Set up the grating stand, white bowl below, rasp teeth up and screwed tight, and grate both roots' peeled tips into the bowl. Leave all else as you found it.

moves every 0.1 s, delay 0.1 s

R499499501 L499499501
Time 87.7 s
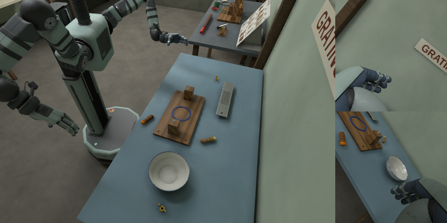C548 R408631351501600500599499485080t513490603i518589604m503590605r489590602e403554400 L516622489517492402402512482080t513510603i518411604m503411605r489410602e471589576

R499497501 L499497501
R499491501e501492500 L499492501e501492500
R499483501e501483499 L499484501e501484499
R499476501e501477500 L499476501e500478500
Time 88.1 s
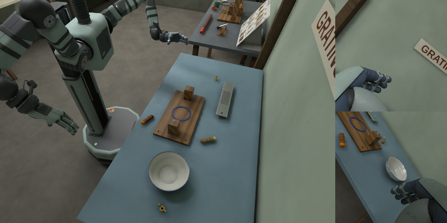C548 R409628351501600500599499485080t513490603i518589604m503590605r489590602e403553400 L516619489517493402402512482080t513510603i518411604m503411605r489410602e470588576

R499472501e499476502 L499472501e498473500
R499473501e499477502 L499473501e498474500
R499476501e500478501 L499476501e499477500
R499478501e501479500 L499478501e500479500
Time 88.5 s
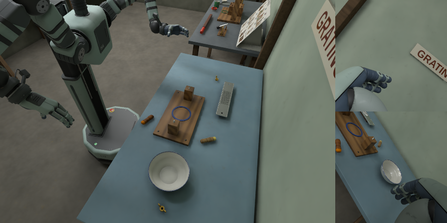C548 R408617351501600500599499485080t513490603i518589604m503590605r489590602e403543400 L516608489517493402402512482080t513510603i518411604m503411605r489410602e470577576

R499479501e501479500 L499480501e501480499
R499479501e501479499 L499480501e501480499
R499481501e501480498 L499481501e502482499
R499486501e502483497 L499486501e504486499
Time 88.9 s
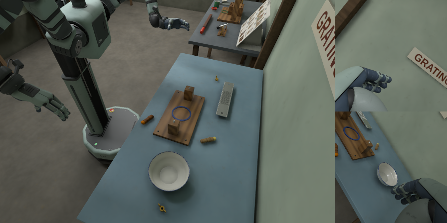C548 R409608351501600500599499485080t513490603i518589604m503590605r489590602e403534400 L516600489517493402402512482080t513510603i518411604m503411605r489410602e470568576

L499494501
L499498501
hold
hold
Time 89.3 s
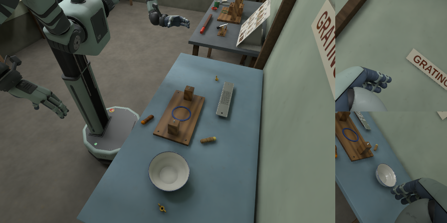C548 R409606351501600500599499485080t513490603i518589604m503590605r489590602e403530400 L516597489517493402402512482080t513510603i518411604m503411605r489410602e471565576

hold
R517513500492501495500t500502501i500498501m500498500r500498500e504498504
R536527498485501491500t500505501i500495501m500494500r500495500e511500502
R544534498482501490500t500508501i500492501m500491500r500491500e516506495
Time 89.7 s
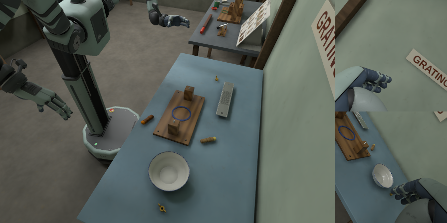C548 R414610350506600493599493484080t513491604i518588605m503589605r489589602e404529400 L516597489517493402402512482080t513510603i518411604m503411605r489410602e471565576

R543534498482501490500t500510500i500490500m500490500r500490500e515512487
R542535498482501489500t500511500i500490500m500489500r500489500
R541535498483502489500t500511500i500489500m500489500r500489500
R541534497488502488500t500511500i500489500m500489500r500489500
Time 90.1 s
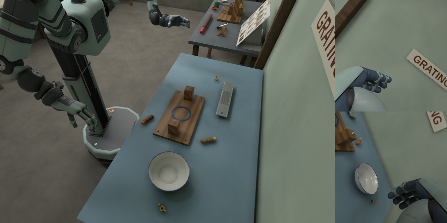C548 R434625348520593468596475487061t513503604i518576605m503576605r490576602e409534395 L516597489517493402402512482080t513510603i518411604m503411605r489410602e471565576

R542533496494502487500t500511500i500489500m500489500r500489500e505535465
R544534494502502486500t500509500i500496500m500498500r500495500
R544534494508502485500t500499500m500499500r500499500
R544534494511502484500t499500500i500498500m500498500r500498500
